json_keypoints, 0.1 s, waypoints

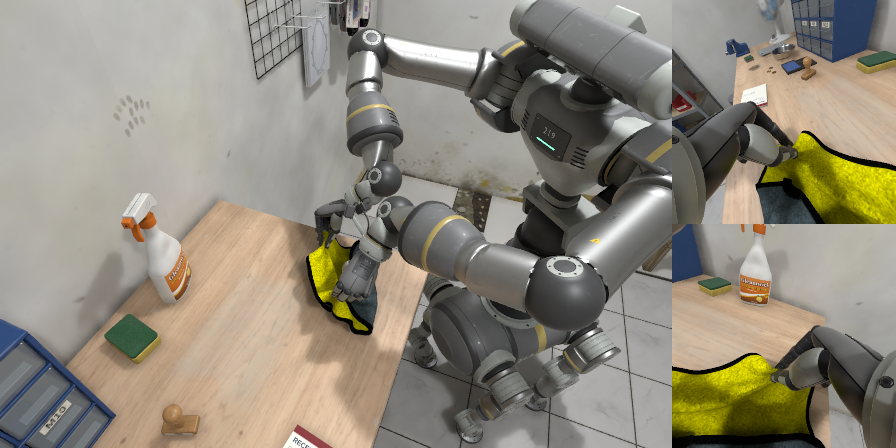R 603 -116 981, 33 27 -90, 65 -76 1, 0, tips 14 31 105, 14 44 106, 5 37 53, -8 36 47, -18 35 42. L 629 20 979, 31 -28 -91, -68 -74 -1, 0, tips 14 -30 105, 14 -42 105, 5 -38 53, -9 -36 47, -18 -35 43. Camera 804 466 1653, -26 -66 -71, -92 38 -1
{"right": {"points": [563.6, -148.6, 1089.8, 597.0, -108.3, 981.3, 609.9, -123.6, 981.5], "thumb": [13.5, 30.7, 105.1], "index": [13.8, 43.9, 105.7], "middle": [5.2, 37.5, 52.6], "ring": [-8.4, 36.3, 46.8], "little": [-18.4, 35.0, 42.4]}, "left": {"points": [592.0, 53.5, 1087.5, 622.6, 12.9, 978.4, 636.1, 27.6, 978.6], "thumb": [14.1, -30.1, 105.2], "index": [14.1, -42.1, 105.2], "middle": [5.1, -38.0, 52.7], "ring": [-8.9, -35.7, 47.1], "little": [-18.3, -35.0, 43.0]}}

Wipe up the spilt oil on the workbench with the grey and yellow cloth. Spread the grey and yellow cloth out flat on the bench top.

{"right": {"points": [535.7, -146.7, 1128.8, 567.2, -105.0, 1020.3, 580.5, -119.9, 1020.3], "thumb": [18.8, 70.8, 79.9], "index": [22.8, 6.6, 78.6], "middle": [5.2, 37.0, 53.2], "ring": [-8.6, 36.2, 46.5], "little": [-17.9, 34.8, 43.3]}, "left": {"points": [560.3, 56.5, 1127.0, 592.3, 16.6, 1018.0, 605.3, 31.7, 1018.1], "thumb": [18.6, -69.3, 81.2], "index": [23.2, -5.5, 78.0], "middle": [5.1, -37.5, 53.0], "ring": [-8.5, -35.5, 47.1], "little": [-17.7, -34.0, 43.0]}}
